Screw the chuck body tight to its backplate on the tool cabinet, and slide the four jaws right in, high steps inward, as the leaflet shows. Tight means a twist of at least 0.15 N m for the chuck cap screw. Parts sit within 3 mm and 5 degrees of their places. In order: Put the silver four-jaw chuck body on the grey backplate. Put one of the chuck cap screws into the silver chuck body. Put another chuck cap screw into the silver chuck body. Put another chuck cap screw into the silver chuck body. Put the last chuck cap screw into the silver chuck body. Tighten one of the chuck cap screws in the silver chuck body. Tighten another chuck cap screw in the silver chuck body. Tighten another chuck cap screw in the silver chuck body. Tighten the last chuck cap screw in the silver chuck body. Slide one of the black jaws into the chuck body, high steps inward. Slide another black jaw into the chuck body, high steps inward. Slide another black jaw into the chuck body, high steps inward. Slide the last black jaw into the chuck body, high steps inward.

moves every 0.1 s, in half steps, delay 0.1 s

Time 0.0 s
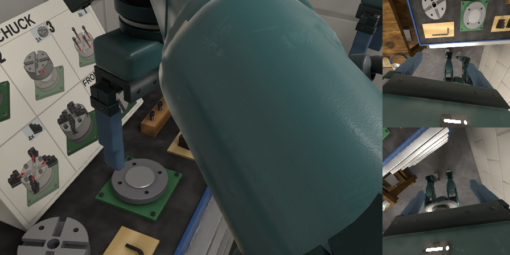C539 R578580393500600500562500578110e626559440 L494575333499600500563500578110e516530262

hold
B501502502
B503506506
B506513512
B508520519
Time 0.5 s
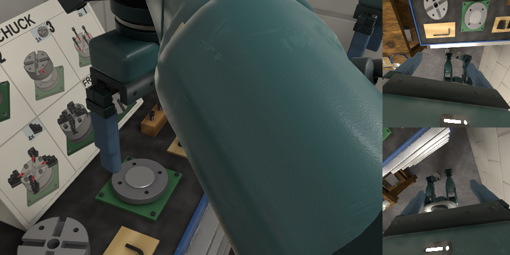C539 R575580392500600500561500579110e624559439 L492575331499600500562501579110e515530261

B511525525
B513529529
B514532531
B515535533
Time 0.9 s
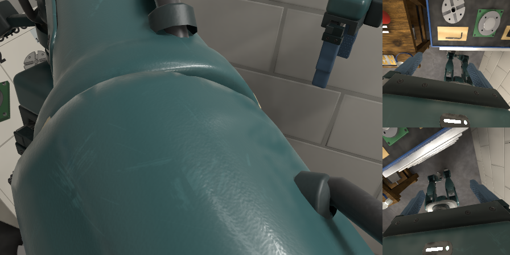C539 R559580382500600500555500583110e606559434 L480575315499600500555501583110e510530249

B515536535
B515536535
B514534533
B513530529
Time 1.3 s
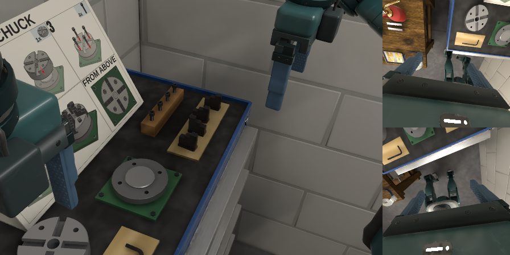C539 R537580367500600500546500589110e579559424 L466575293499600500547500588110e503530229

B512526526
B509521521
B507516516
B504509509
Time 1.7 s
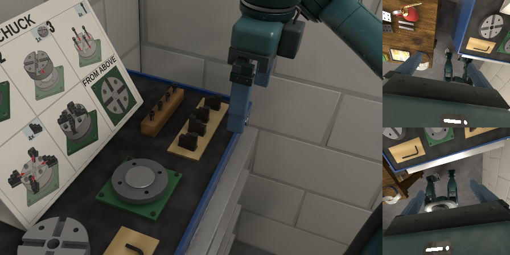C539 R523580356500600500540500592110e559559414 L458575276499600500540500592110e499530214

hold
hold
hold
hold
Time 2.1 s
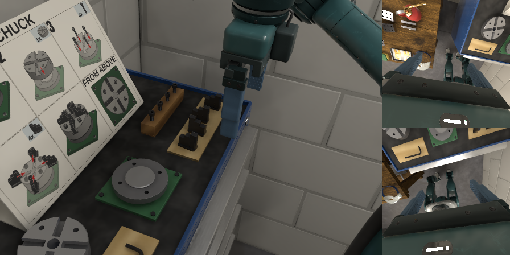C539 R522580354500600500539500592110e555559412 L457575274499600500539500592110e498530211

hold
R477514494e497490494
R452530487e493480489
R432542481e484472480
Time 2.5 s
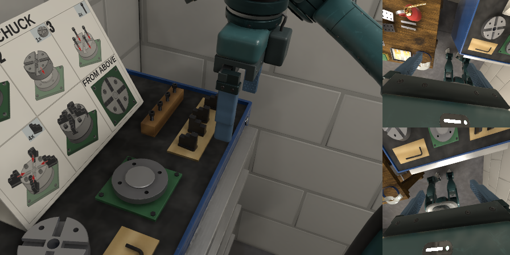C539 R519582353500600500539500592110e555558412 L457575274499600500539500592110e498530212

R419550476e477470472
R413556477e466480465
R411556477e454500462
R411554477
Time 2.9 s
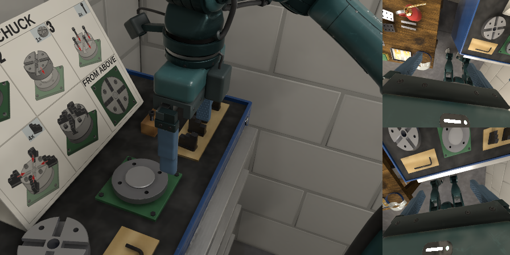C539 R502593349501600501539499592110e550553406 L457575274499600500539500592110e498530211

R411556477498498502500
R411556477
R413556475
R413556475
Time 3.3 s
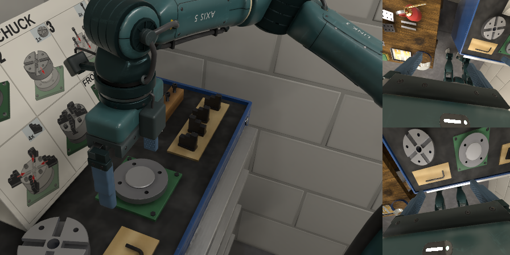C539 R483605344501600500538500592110e538558397 L457575274499600500539500592110e498530211

R411558475
R413560477
R417562476500498500500
R432566481
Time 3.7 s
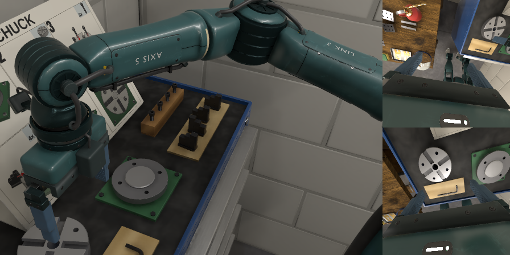C539 R464617340501600500538500593110e527565384 L457575274499600500539500592110e498530211

R446568485
R467558491
R483542496
R494522499
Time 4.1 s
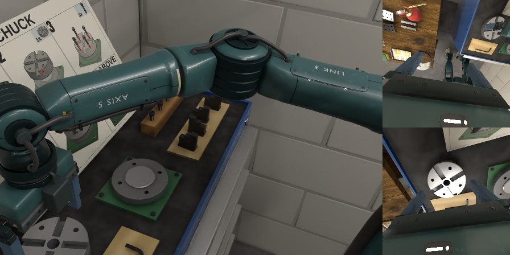C539 R454630337501600500537499593110e521573372 L457575274499600500539500592110e498530211

R498508498
hold
hold
R502516504
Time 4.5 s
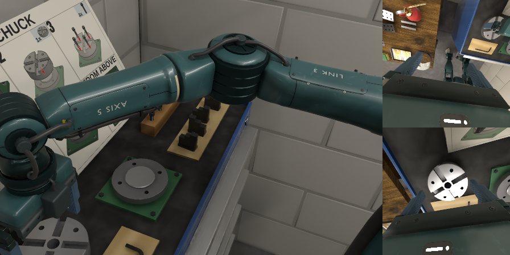C539 R454632337500600500537500593110e520574372 L457575274499600500539500592110e498530211

R503532506500500502500
R501540506
R498538502
R500536500
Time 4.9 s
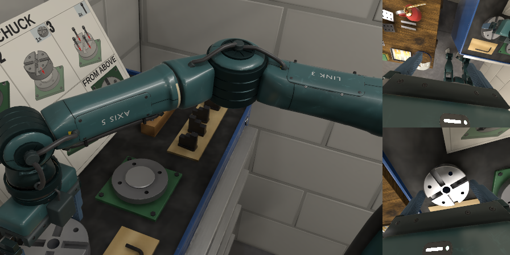C539 R454638338500600500537500593110e521577373 L457575274499600500539500592110e498530211

R500532500
R500518500
R500506500
hold
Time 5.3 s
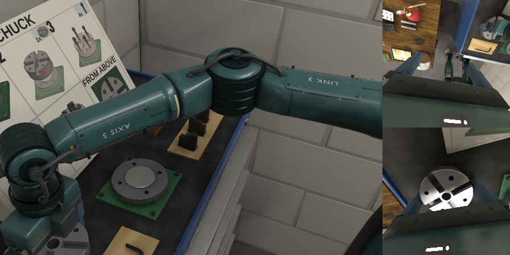C539 R454644338500600500537500593110e521580373 L457575274499600500539500592110e498530211

R500500500500500500460
R500500500500500500460
R500500500500500500460
R500500500500500500490
R500500500500500500490
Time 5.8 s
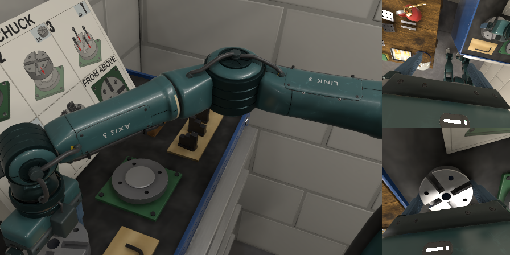C539 R454644338500600500537500593105e521580373 L457575274499600500539500592110e498530211

R500500500500500500490
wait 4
R500492500
R500480500
R502460502
R505440506500502500500
R518436522500506502500
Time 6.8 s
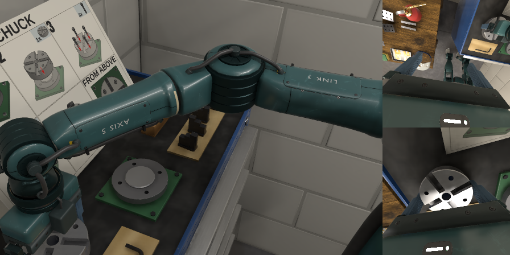C539 R455640338500600500537499593105e521579373 L457575274499600500539500592110e498530211

R532438541500510502500
R544458558500514500500
R549476563500518500500e540484574
R551490565500518500500e543488572
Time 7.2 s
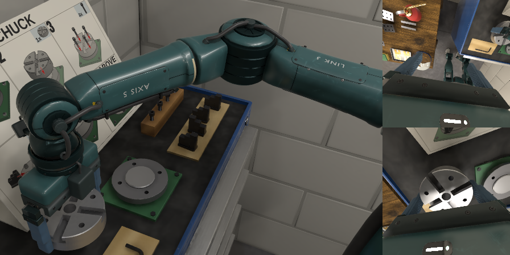C539 R462632348500600501545500589105e526573384 L457575274499600500539500592110e498530211

R549488565500518500500e547490568
R549488565500518500500e551490563
R549488565500518500500e552490559
R548488561500516500500e552492553
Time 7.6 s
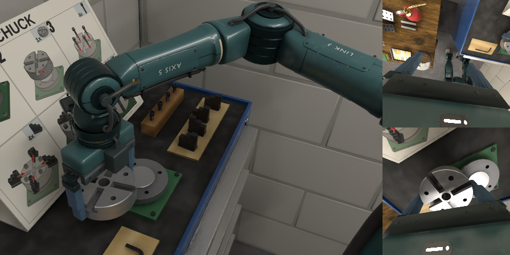C539 R472632362500600501557500582105e536572399 L457575274499600500539500592110e498530211

R544488556500514500500e551494547
R537490549500512500500e544496538
R530490539500510500500e535498529
R521496524500508500500e524496518
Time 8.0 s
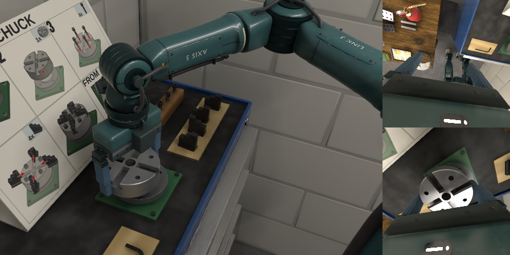C539 R481632374500600500565500576105e546572409 L457575274499600500539500592110e498529211

R511504511e513498509
R504500504e504502504
Re502500502
hold
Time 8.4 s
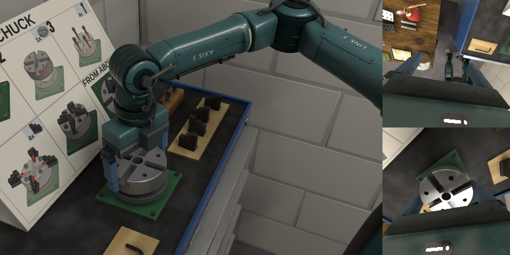C539 R483634376500600500566500575105e550572411 L457575274499600500539500592110e498530211

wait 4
R502488498
hold
hold
hold
R504492498
R508494497500502502500
R506496497
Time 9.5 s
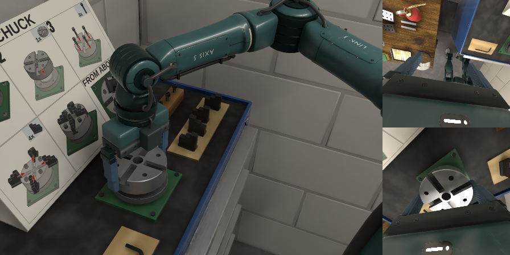C539 R484634376500600500566500575105e550573412 L457575274499600500539500592110e498529211

R504496498500500500500
R502496498
R500494498
R500494498
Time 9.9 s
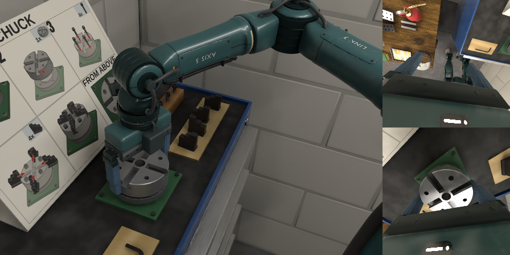C539 R484636376499600500567500574105e550573412 L457575274499600500539500592110e498529211

R502494498
hold
hold
hold
R500500500500500502514
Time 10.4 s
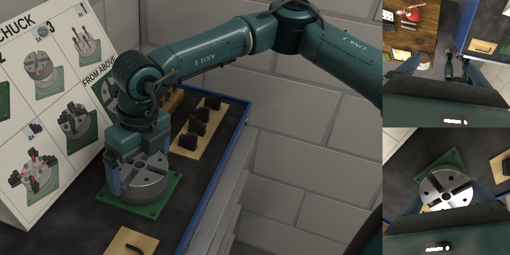C539 R484637376500600500567500574105e550574412 L457575274499600500539500592110e498529211

hold
hold
R502506500500500498500
R502490500
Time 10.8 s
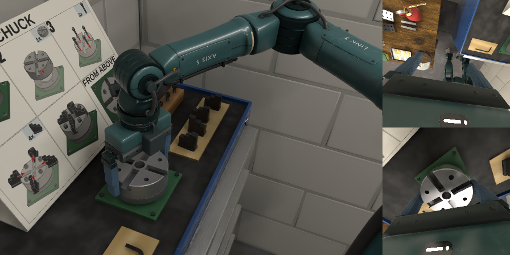C539 R484636376498600501567501574110e550574412 L457575274499600500539500592110e498529211

R502464500
R502446504
R503446508e508470501
R503460526
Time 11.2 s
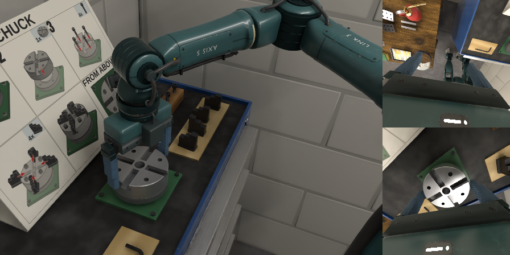C539 R484630376499600501567500574110e551571412 L457575274499600500539500592110e498529211

R501482554
R502498580500500500460
R502504596500502500460
R502504602500502500460
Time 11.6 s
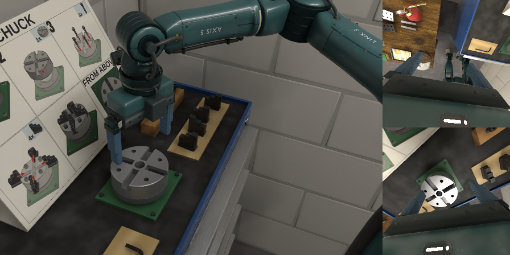C539 R485625386499600500567500574105e555569414 L457575274499600500539500592110e498530211

R502504600500500500460
R504504596500500500460
R503506588500500500460
R501508572502500500460
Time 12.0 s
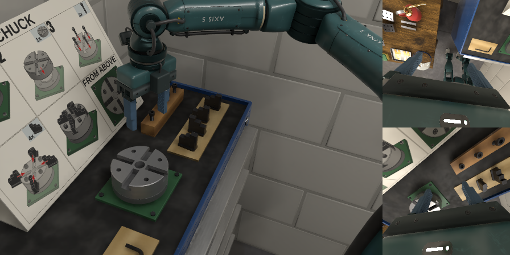C539 R486626408499600500567501574069e561571418 L457575274499600500539500592110e498530211

R501510550502500500467
R501510528
R499506512
hold
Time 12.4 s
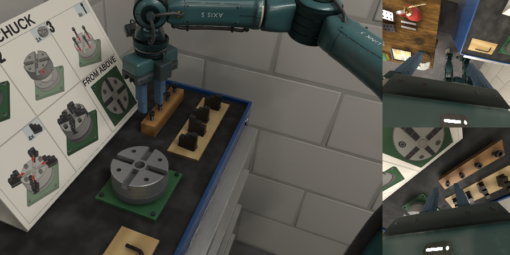C539 R486628419500600500567500574033e562572418 L457575274499600500539500592110e498530211

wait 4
R500500500
hold
hold
R502512502
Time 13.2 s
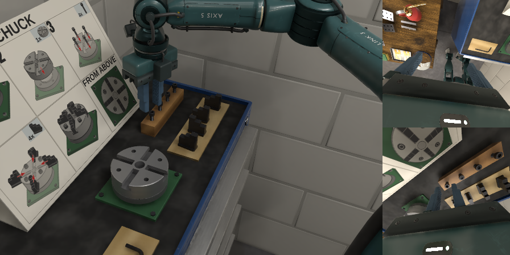C539 R486628420499600501567500574027e562572418 L457575274499600500539500592110e498530211

R504522502
R502526502
R500522500e500502500
R500514500
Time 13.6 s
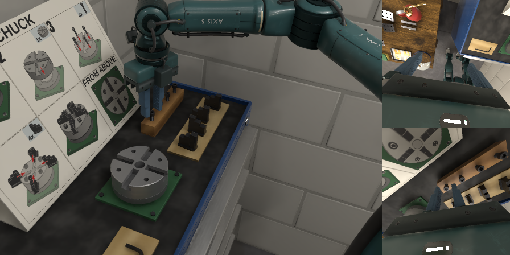C539 R487632420499600500567500574027e562574419 L457575274499600500539500592110e498530211

hold
hold
R502500500500500500473
hold
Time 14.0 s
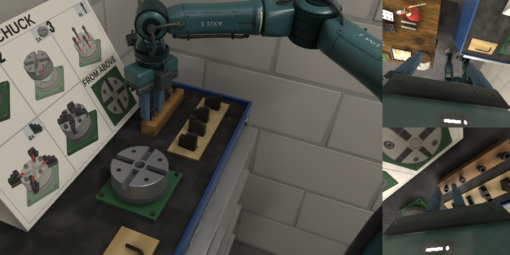C539 R487633420499600501567500574026e562574419 L457575274499600500539500592110e498530211

hold
hold
hold
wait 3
R500470500
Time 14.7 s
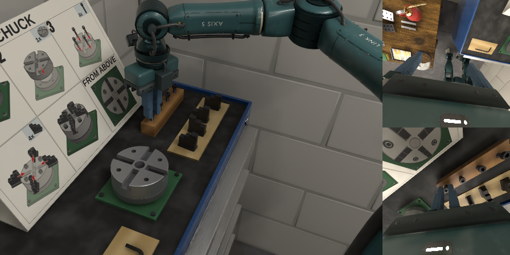C539 R487633420499600501567500574012e562574419 L457575274499600500539500592110e498530211

R500438498
R499418488500494500500
R501422472500484500500
R504446439500464500500
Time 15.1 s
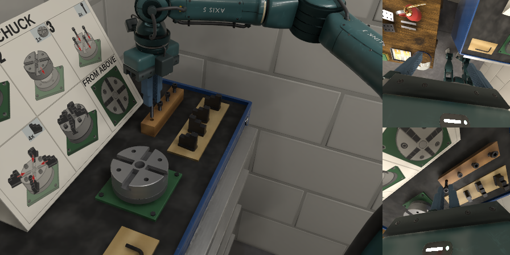C539 R487623419499600500566500575012e562570418 L457575274499600500539500592110e498530211

R505476409500446498500
R503492391500436498500
R503500387500434500500e479490488
R505502387500432500500
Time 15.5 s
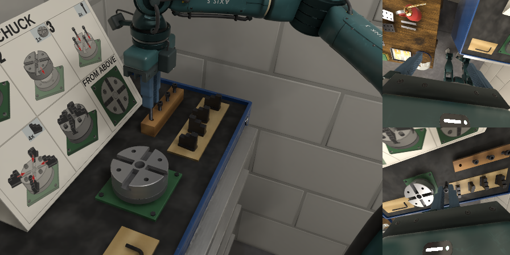C539 R487615402500600500536500593012e561567417 L457575274499600500539500592110e498530211

R505500389500434500500
R503500393500438500500
R504502403500444500500
R503508429500458498500
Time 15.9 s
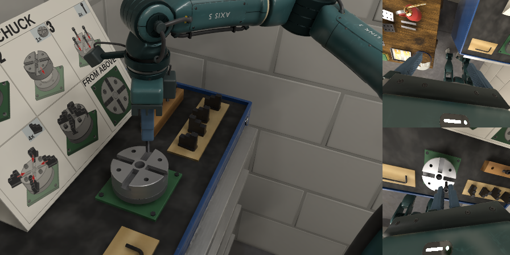C539 R488615378499600501487499599012e554565413 L457575274499600500539500592110e498529211

R502512456498474500500
R500510480498488500500
R499504494500496500500
hold
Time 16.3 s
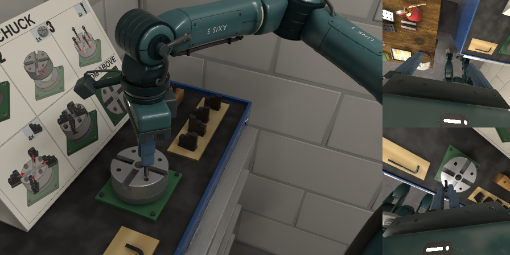C539 R488617367499600500466500594012e550566410 L457575274499600500539500592110e498529211

hold
R500502500
R500506500
R500510500
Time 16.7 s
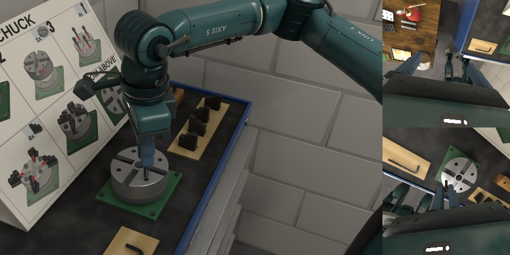C539 R488617367500600501466499594012e549566410 L457575274499600500539500592110e498529211

R500512500
R500512500
R500512500
hold
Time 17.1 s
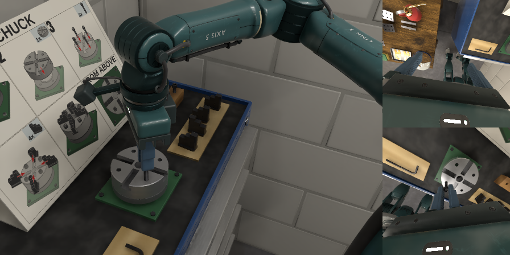C539 R488620367500600500466499594012e549567410 L457575274499600500539500592110e498529211

hold
R500500500
hold
R500502500
R500510500
R500518500
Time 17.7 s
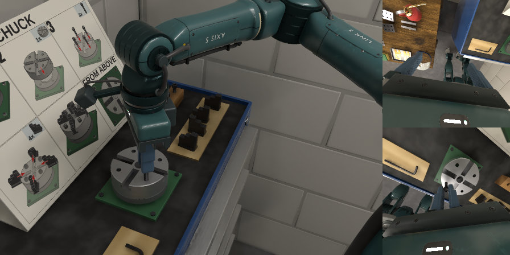C539 R488621367500600501466499594012e549568410 L457575274499600500539500592110e498529211

R500524500
R500524500
R500522500e500502500
R500518500500508500500
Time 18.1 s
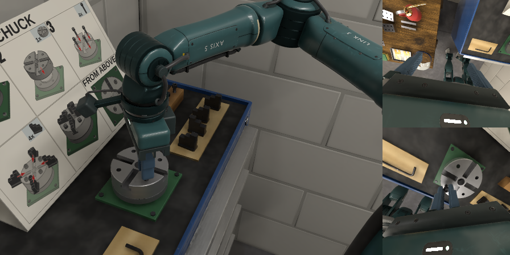C539 R488625367500600500466499594012e549570411 L457575274499600500539500592110e498529211

R500510500500546500500
R500504500500586500500
R500502500500606500500
R500502500498608500500
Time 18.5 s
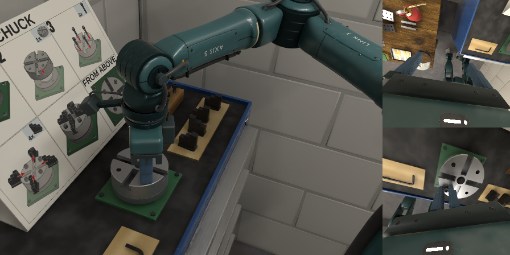C539 R488628367500600501498499600012e549570411 L457575274499600500539500592110e498530211

R500502500498608500500e502490500
R500502498498610500500
R500502498500610500500
R500502498500608500500
